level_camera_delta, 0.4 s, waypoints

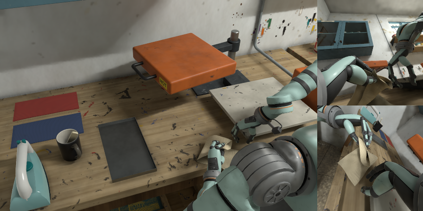R 305 780 792, 4 100 -2, -96 4 29, 24, tips 13 21 104, 18 57 106, 4 58 105. L 214 751 733, 44 27 86, 32 84 -43, 0, tips 13 -32 105, 18 -44 106, 3 -44 106. Camera 832, -1 61 79, 100 1 0

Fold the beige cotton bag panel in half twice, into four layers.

R510494501499498497501t500500500i500500500m500500500 L500500500500500500500t501488496i499508497m500504498
